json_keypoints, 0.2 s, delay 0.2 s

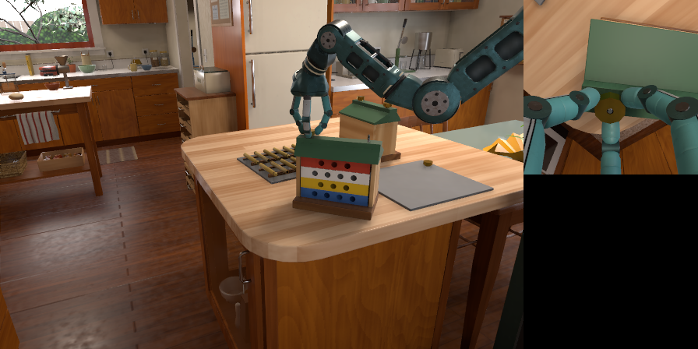R 412 -413 1120, -1 0 -100, -37 93 0, 25, tips 0 -21 152, 18 10 152, -18 11 152. Base. Camera 886 432 1377, -34 -87 -37, -92 38 -3
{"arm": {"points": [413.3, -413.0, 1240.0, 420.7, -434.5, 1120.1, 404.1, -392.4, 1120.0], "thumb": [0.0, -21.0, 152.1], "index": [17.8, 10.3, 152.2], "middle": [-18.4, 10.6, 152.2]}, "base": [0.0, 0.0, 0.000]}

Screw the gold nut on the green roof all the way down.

{"arm": {"points": [413.7, -414.0, 1240.3, 407.3, -426.6, 1120.3, 419.3, -400.2, 1120.4], "thumb": [0.0, -11.4, 148.7], "index": [6.2, 3.9, 146.9], "middle": [-5.9, 3.4, 147.0]}, "base": [-0.2, 0.0, 0.000]}
